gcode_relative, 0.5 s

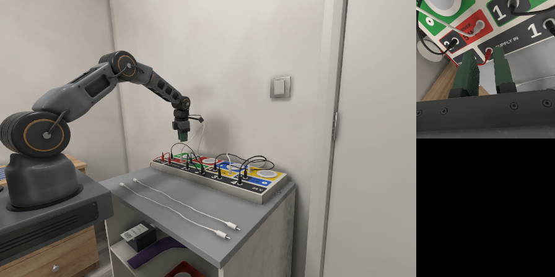R 646 121 960, 14 17 -97, -40 -89 -21, 22. Base. Camera -15 -639 1140, 74 65 -18, 66 -75 -3

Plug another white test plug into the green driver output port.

G91 G1 X-65.6 Y17.7 Z-0.5 A10.5 B12.1 C-11.8 S25.7
